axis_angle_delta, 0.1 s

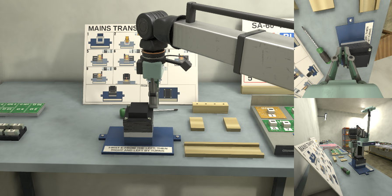R 601 -571 104, 0 0 -100, 11 99 0, 8. Base. Camera 566 285 505, 6 -91 -41, -100 -6 -2

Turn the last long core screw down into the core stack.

position: 0.1 -0.3 0.0; rotation: 0.00 0.00 1.00 12.5; gripper: 1.8
base: 0.0 0.0 0.0
